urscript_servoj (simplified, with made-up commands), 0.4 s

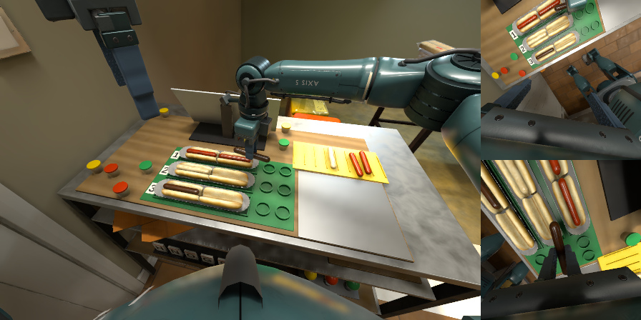R joints 100 14 -102 78 -79 84 -2, 504 -31 127, -1 -1 -100, 91 -42 0, 17. L joints 125 38 -82 104 -54 109 21, 351 140 374, 0 -1 -100, -80 -60 1, 110. Torso joints 406. Base. Head 0 44. Camera 112 0 477, 72 0 -70, 0 -100 0
right: servoj([1.7421, 0.2435, -1.7753, 1.3694, -1.3742, 1.4603, -0.0390])
right: rq_move(216)
left: servoj([2.1759, 0.6665, -1.4313, 1.8136, -0.9488, 1.9089, 0.3664])
left: rq_move(0)
set_torso([0.406])
set_base([0.000, 0.000, 0.0000])
set_head([0.0002, 0.7693])

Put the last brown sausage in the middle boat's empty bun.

right: servoj([1.6534, 0.0628, -1.7800, 1.2445, -1.4178, 1.4103, -0.1887])
right: rq_move(218)
set_base([0.000, 0.000, 0.0001])
set_head([-0.0019, 0.7692])
